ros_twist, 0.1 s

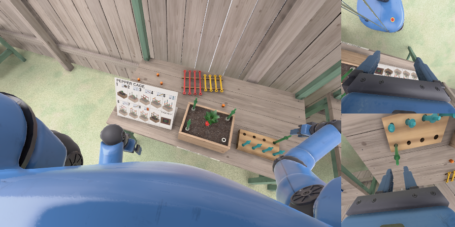R 487 -617 912, 26 -2 -97, 13 99 1, 31. L 212 238 981, 0 0 -100, 0 100 0, 94. Base. Camera 91 11 1699, 43 9 -90, 19 -98 0

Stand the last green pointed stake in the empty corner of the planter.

right_twist: {linear: {x: 0.000, y: 0.000, z: -0.018}, angular: {x: 0.00, y: 0.00, z: 0.00}}
right_gripper: {position: 0.031}
left_twist: {linear: {x: 0.000, y: 0.000, z: 0.000}, angular: {x: 0.00, y: 0.00, z: 0.00}}
left_gripper: {position: 0.094}
cmd_vel: {linear: {x: 0.000, y: 0.000}, angular: {z: 0.00}}
